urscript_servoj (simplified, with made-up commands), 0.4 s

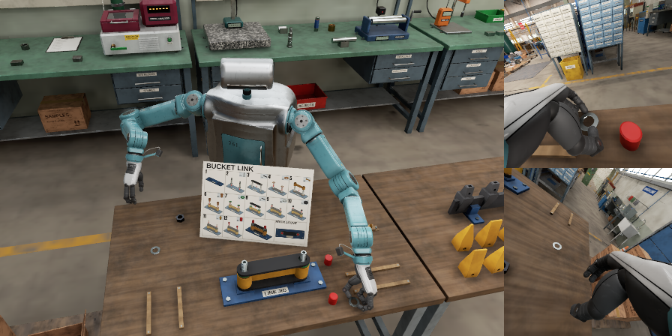R joints 57 66 -38 120 57 -77 39, 519 -316 123, 0 0 -100, 100 9 0, 57, tips 15 11 124, 24 83 126, 7 83 125. L joints 48 46 -12 59 38 -52 50, 651 563 13, 37 -28 -89, -60 -80 0, 19, tips 17 -23 107, 17 -68 108, 7 -44 64. Torso joints 228. Base. Camera 1408 439 1118, -75 -24 -62, -31 95 2
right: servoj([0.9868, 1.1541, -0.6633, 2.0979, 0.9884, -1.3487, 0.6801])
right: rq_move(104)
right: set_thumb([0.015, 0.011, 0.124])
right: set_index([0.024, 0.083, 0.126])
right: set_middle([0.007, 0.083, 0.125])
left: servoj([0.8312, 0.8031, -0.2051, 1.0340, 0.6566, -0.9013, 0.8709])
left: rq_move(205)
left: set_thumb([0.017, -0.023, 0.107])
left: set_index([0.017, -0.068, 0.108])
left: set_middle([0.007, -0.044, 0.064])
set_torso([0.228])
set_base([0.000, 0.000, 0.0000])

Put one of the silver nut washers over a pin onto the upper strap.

right: set_thumb([0.015, 0.010, 0.124])
right: set_middle([0.007, 0.083, 0.126])
left: servoj([0.8319, 0.8704, -0.1807, 1.2028, 0.7595, -1.0439, 0.8106])
left: rq_move(216)
left: set_thumb([0.017, -0.025, 0.106])
left: set_index([0.018, -0.064, 0.106])
left: set_middle([0.007, -0.044, 0.067])
set_base([0.000, 0.000, 0.0003])
